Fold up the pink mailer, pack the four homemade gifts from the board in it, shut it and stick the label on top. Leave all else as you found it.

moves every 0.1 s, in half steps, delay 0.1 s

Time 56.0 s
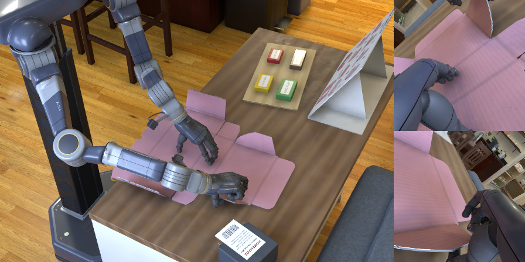C543 R517820525528596501589473537030t516516607i516577608m506544575r490540566l479539560e406771532 L488825574503600497413504549096t514512622i521395624m504395625r487393622l472397603e447805659

R539492569492508523500t500501500 Lt492495500
R537514567493512517500
R530540550495520509500e536490520 Lt493495500m501509502
R519552528499522502500e522504517
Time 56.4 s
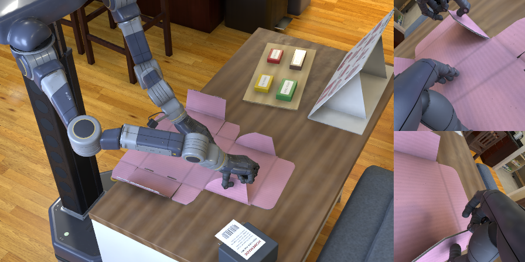C543 R525821539513599493595489529029t515517607i516577608m506544575r490540566l479539560e418762534 L488825574503600497413504549096t514512622i521395624m504395626r487393622l472397603e447805659

R503516505500508500500 Lt494495501
R489470487500490500500t501500500
R480458467500482500500
R474464459502482501500 Lt494495500m501508501
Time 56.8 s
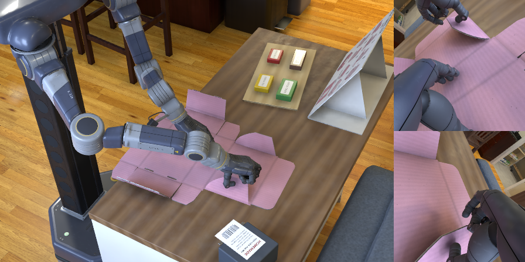C543 R524820538513599493595489530029t516517607i516577608m506544575r490540566l479539560e418761534 L488825574503600497413504549096t514512622i521395624m504395626r487393622l472397603e447806659

R474450458511486505500 Lm501507501
R477434464519490507500
R486454484513494504500 Lt493495500
R495484496
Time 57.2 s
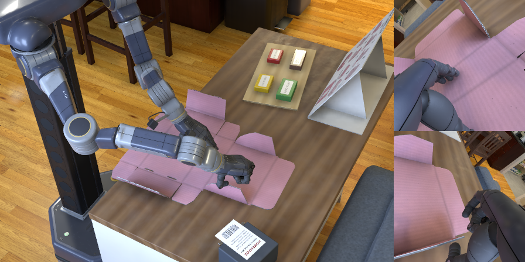C543 R519809530511599503592489538029t516517607i516577608m506544575r490540566l479539560e415758532 L488825574502600497413503549096t514512622i521395624m504394625r487393622l472397603e447806659

Lm501507502
R502500501499500502500 Lt494495501
hold
Lt495495501
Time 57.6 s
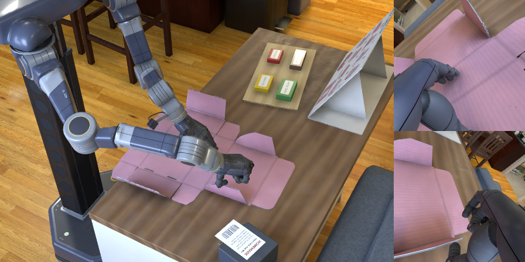C543 R518808530510599504592489539029t516517607i516577608m506544575r490540566l479539560e416758531 L488825574502600497413503549096t514512622i521395624m504394625r487393622l472397603e447806659

Lt495495500
hold
Lm500506501
Lt494495500
Lt495495501
Lm501506502
Lt496495501
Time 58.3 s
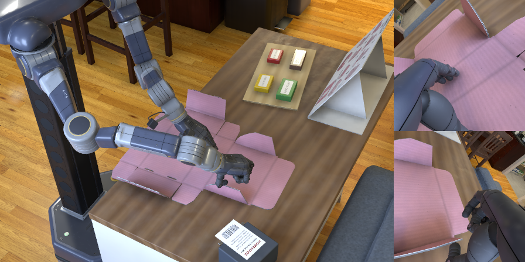C543 R518808530510599504592490539029t516517607i516577608m506544575r490540566l479539560e416757532 L488825574502600497413503549096t514512622i521395624m504394625r487393622l472397603e447805659

hold
hold
Lt496495500
Lt496496500m500505501
hold
hold
Lt497496501
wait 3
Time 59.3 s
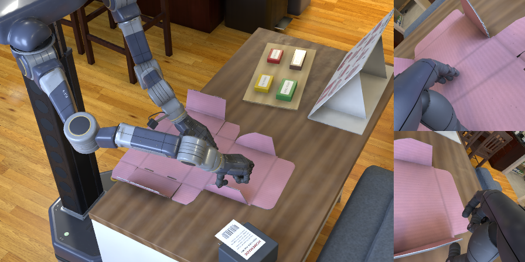C543 R518808530510599504592490539029t516517607i516577608m506544575r490540566l479539560e416757532 L488825574502600497413503550096t514512622i521395624m504394625r487393622l472397603e447806659

hold
Lm500504502
Lt498495501
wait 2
Lt498496500
Rt500501500i500498500
R498500501493484496500t500506499i501490500 L499526512501500498500
R496500501482464491500i501490500e508496502 L500524515498500493500t498496501
R496498501476454489500t500504500i500495500 L502522515496500491500
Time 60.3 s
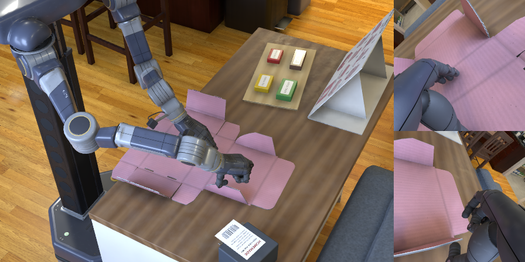C543 R518808529512599501588489547023t516520606i517571608m506544575r490540566l479539560e416757532 L488825574503600497413505550096t516511622i521395624m504396626r487393622l472397603e446806660

R494496500476450489500t500502500i500497500 L502520515495500488500m500499499
R494496500476452489500 L502518515494500484500t496495501m500496499
R494500500476456489500t500498500 L503518518494500484500m500496499
R494508500482462491500t501504499i501493498m500500498r500500499l500500499 L506518516494500484500
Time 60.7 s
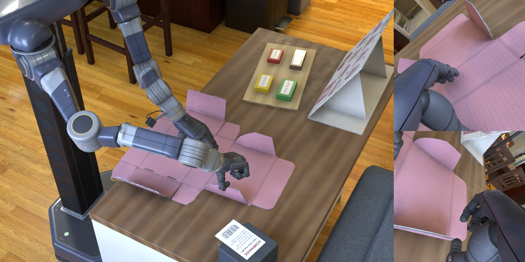C543 R517808528523597489564494577017t516523606i517567608m506544575r490540566l479539560e418757533 L488824575509599493413512549096t518512622i521395624m504395626r487393622l472397603e444808663

R496516501485470494500t501504500i500499500m500499500r501500500l501500500 L508518517495500482500m500499499
R499526502491480495500t501505499i501496499m500500499r500500499l500500499 L508518517495500482500
R501536502494490498500t500500501i499503501 L510518515493500481500t491494501
R501542504496496499500t500501501m500500501r500500501l500500501 L512518516493500481500
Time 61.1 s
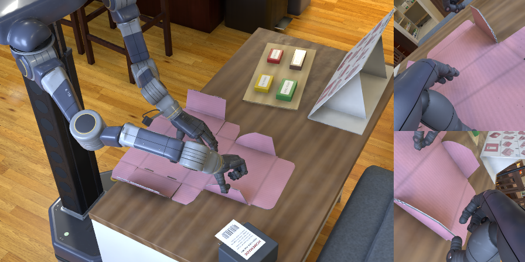C543 R517812528530594485547499588011t517527606i518563607m506543574r490540565l479539559e421759535 L488822576517598489414521547096t521513622i521395624m504394625r487393622l472397603e442809667

R501542504m500500501r500500501l500500501 L512518518495500482500
R501530502500500500500t500501500 L512520516496502484500t489493501
Lt490493501
Lt489493501
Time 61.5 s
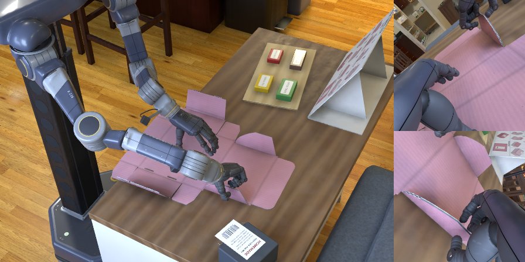C543 R517820528531594484546500589012t517527607i517566608m506544574r490540566l478539560e422761537 L489821577523596484416528546096t521514622i521395624m504394625r487393622l472397603e441810669

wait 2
Lt488493501
Rt500503500i500497500
Rt500505500i500495500
hold
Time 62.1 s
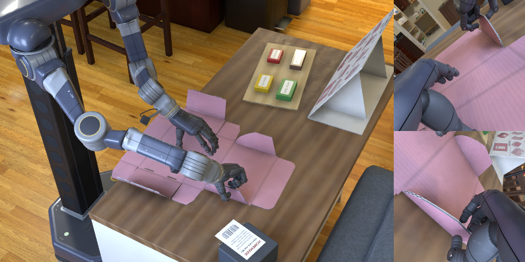C543 R517820528531594484546500589010t517529607i517565608m506544574r490540566l478539560e421761537 L489821577523596484416528546096t521514622i521395624m504394625r487393622l472397603e441810669

Ri501495500 Lt487493500
Rt500502500i500495500
Ri500495500
Rt500502500i500495500 Lt489493501
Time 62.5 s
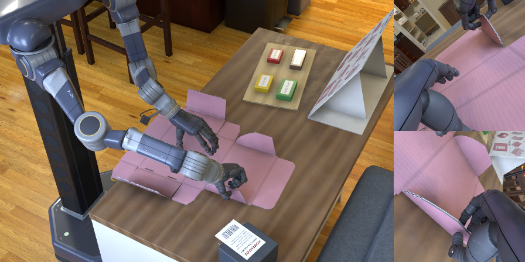C543 R517819528531594484546500589002t517533607i518558608m507544574r490540566l478539560e421761537 L489821577523596484416528546096t519513622i521395624m504394625r487393622l472397603e441810669

Rt501503500i501495500 Lt489493501
Rt501503500i501495500
Rt500503500i500496500 Lt490493501
Rt500503499i500497499
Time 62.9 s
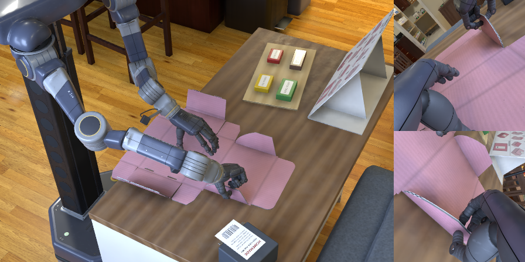C543 R517819528531594484546500589000t518536607i519553609m507544574r490540566l478539560e422761537 L489821577523596484416528546096t519513622i521395624m504394625r487393622l472397603e441810669

Rt500501498i500497498l501500499
Rt501507495i502492494m500500497r500500498l501500498
Rt502513492i503487491r500500497l501500497 Lt489493501
Rt502514491i503486490m500500497r500500497
Rt501515492i502485490m500500497r500500497l501500497
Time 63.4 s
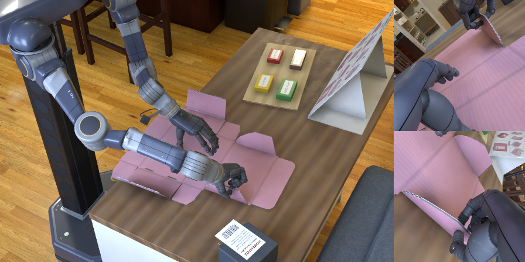C543 R517819528531594485546500589000t518537606i520552608m507544572r490540564l479539558e422761537 L489821577523596484416528546096t519513622i521395624m504394625r487393622l472397603e441810669

Rm500500497r500500497 Lt489493501
Rm500500497r500500497l501500498 Lt489494500
Ri503485489m500500497r500500497l500500498
hold
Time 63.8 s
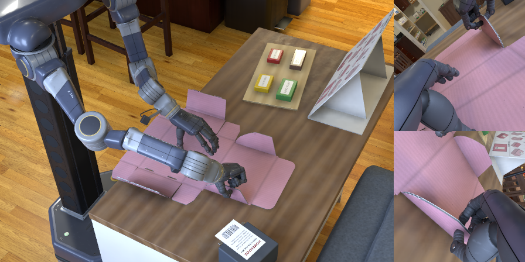C543 R517819528531594485546499589000t518538606i519552608m507544569r490540561l479539555e422761537 L490821577523596484416528546096t519513622i521395624m504394625r487393622l472397603e441810669

R498500499m500500497r500501497l500500498 Lt489494501
R496486505496500499500e483494485
R492470512495500495500m500500497l500501498e466494472
R489460516496500493500
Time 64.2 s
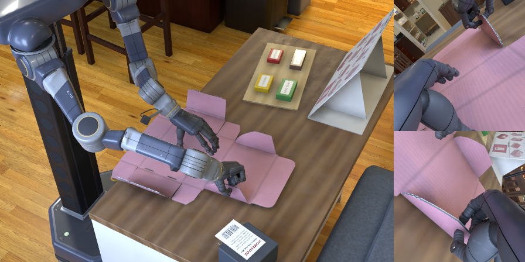C543 R517817529532593483545500589000t518538606i519552608m507544565r491540558l479539553e420761536 L490821577523596484416528546096t519514622i521395624m504394625r487393622l472397603e441810669

R489458518496502493500m500501498r499501499l500501499
R487460517496502493500 Lt490493500
R481462515496500493500
R479462515494500490500t502513492r500502499l500501499 Lt490494500
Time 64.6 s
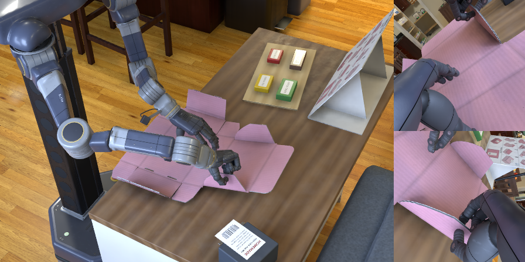C543 R513808532539590480546500589000t518538606i519552608m507545563r490541557l478540551e409761529 L489821577523596484416528546096t519513622i521395624m504394625r487393622l472397603e441810669

R477462516494500490500 Lt491494500
R475464516496500491500e458494480 Lt495495500
R475468516496500493500
R472472517493500490500 Lt495494501
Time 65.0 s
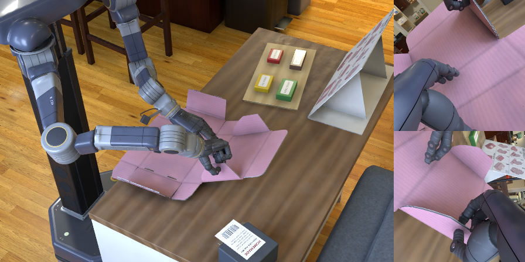C543 R508800535546586476546500589000t518538606i519552608m507545563r490543556l478541551e399760524 L489821577523596484416528547096t520513622i521395624m504394625r487393622l472397603e441810669

R467474520492500485500 Lt493494501
R463480521492500483500 Lt492494501
R463484521492500483500
R461488522490498483500e443514496
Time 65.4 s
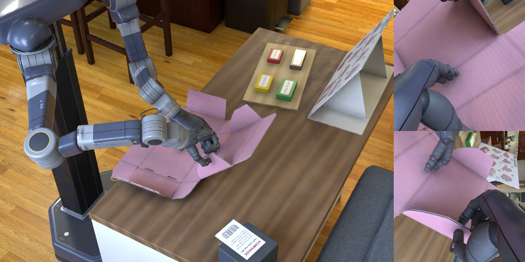C543 R502795538555579472546500589000t518538606i519552608m507545562r490543556l478541551e390762522 L490821577523596484416528547096t520513622i521395624m504394625r487393622l472397603e441810669

R465494521492498485500
R499510504499500502500 Lm500500501
R541526480511500522500 Lt492494501
R564538470514500531500
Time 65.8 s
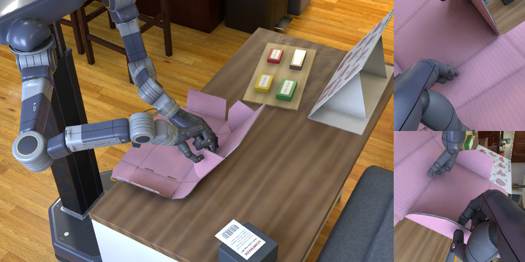C543 R500796539556577471545500589000t518538607i519551608m507545562r490543556l478541551e387764522 L489821577524596484416529547096t519512622i521395624m504394626r487393622l472397603e440810669

R564538470515500529500
R540522482509500519500 Lt492494501
Re522488504
R502498501500502500500
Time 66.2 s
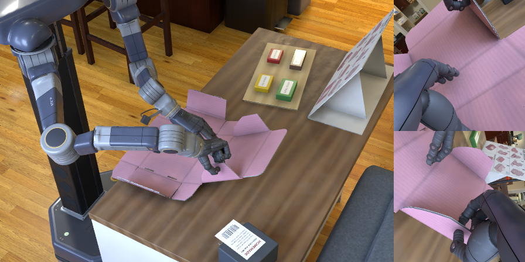C543 R509801535544587477545500589000t518538606i519551608m507545563r490543556l478541551e401761525 L490821577523596485416528547096t519513622i521395624m504394626r487393622l472397603e441810669

Lt491493501
hold
L505514512t495481504i500509501m500508500r500509500l500507504
L500494515t496479503i500512501m500512500r500512500l500510505
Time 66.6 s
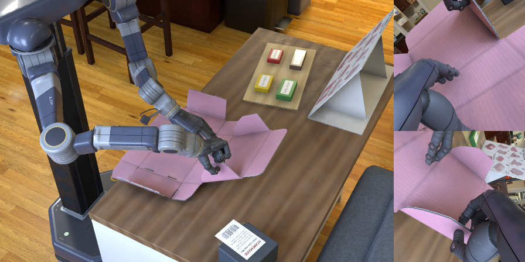C543 R509801535545587477546500589000t518538606i519551608m507545563r490543556l478541551e401760525 L489821577523596485416528547096t519511622i521395625m504394626r487393622l472397603e441810669

L495476524499504496500i500513500r500511500l500510505
R497496503 L490464537499510502500i500510500m500511500r500511500l500511503
L484470556500518508500t500494499i500511500m500511500r500511500l500511502
L483482574500524515500t500494499i500510500m500512499r500511500l500506500
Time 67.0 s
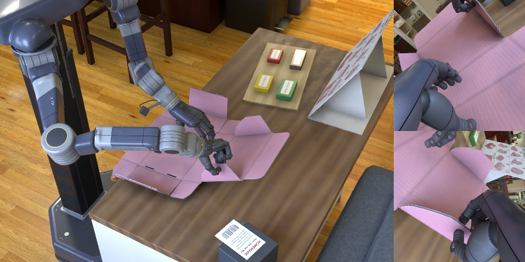C543 R509801535544587477546500589000t518538606i519551607m507545563r490543556l478541551e401760525 L488816585520597484419526553063t515490625i521414626m504411626r487411622l472414610e438811674

L484490587503528518500t500500499i500504500m500506500r500504500l500504500
L485492589503530519500t500498500i500503500m500505500r500505500
L486494587503530519500t500498500i500502500m500501500r500504500
L486496586503530519500t500487499i500507499m500503499
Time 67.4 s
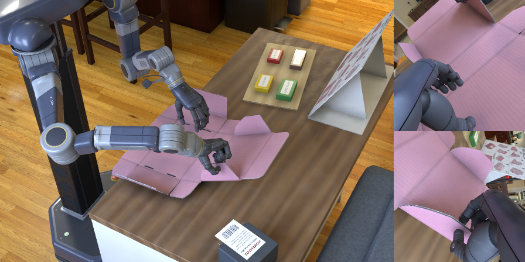C543 R509801535544587477546500589000t518538606i519551607m507545563r490543556l478541551e401760525 L484814602504598483428515568054t515488624i521419626m504418626r487418622l472418609e431813682

L490508580505526520500t500497500i500502500m500502500
L498528574505520518500t500502500i500499500
L503540563504516514500
L505542547506510510500
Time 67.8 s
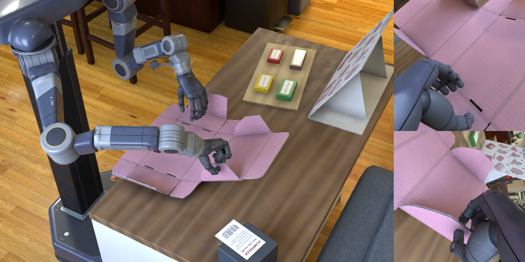C543 R509801535544587477546500589000t518538606i519551607m507545563r490543556l478541551e401760525 L482818619488598486440504580047t515484624i521422625m504421625r487420622l472418609e425813686

L505538528505506505500
L503530513
L500526506
L499528504
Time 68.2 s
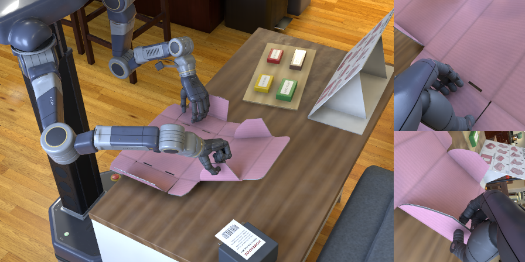C543 R509801535544587477546500589000t518538606i519551608m507545563r490543556l478541551e401760525 L483824624486598487444502583049t515486624i521421625m505422624r488421621l472418609e420813687

R487486511497500495500 L498532506
R462464523492500485500 Lm499498501
R443450532489500478500e417502479 L498532506r500498500
R433452537488500478500 L496532505503498505500
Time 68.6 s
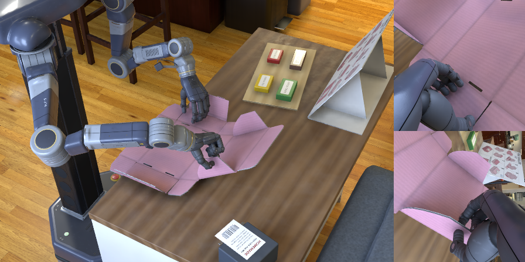C543 R503796538551582474546500589000t518537606i519551608m507545563r490543556l478541551e395761523 L483824624486598488444503583050t515486624i521421625m505422624r488421621l472418609e420812687

R429460540488500478500 Lt499499501m498497502r499498501
R426470542488500478500
R423480545489500478500e405522513 Lm498497503r499498501
R421490546489498480500e404526523 Lt501499501m498496503
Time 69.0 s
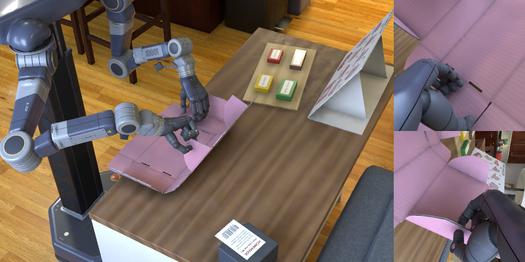C543 R487787545565568466546500589000t518537607i519550608m507545562r490543556l478541551e374764522 L482824623486598488444502583050t514486624i521421625m505422624r488421621l472418609e421813687

R432498541492498485500e420528527
R453502533t503515490i503487490 Lt502499501
R493504510501500502500
R543500481505500512500 Lm498496503
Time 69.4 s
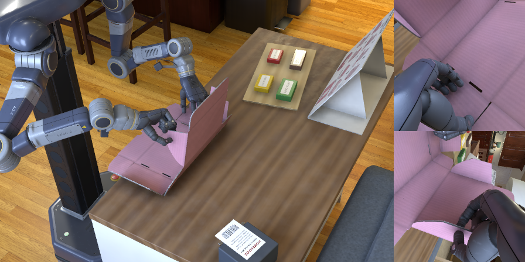C543 R475787552571560463546500589000t517536608i519550608m507545561r490543556l478541551e357770527 L482824624486598488444502583049t514485625i521421625m505421625r487420622l472418609e421813687

R577500463510500517500
R586506460511500520500 Lt503501501m497496503
R586518460512500524500e599466482
R588528458511500526500e604470492 L500534506t503500500m497494502
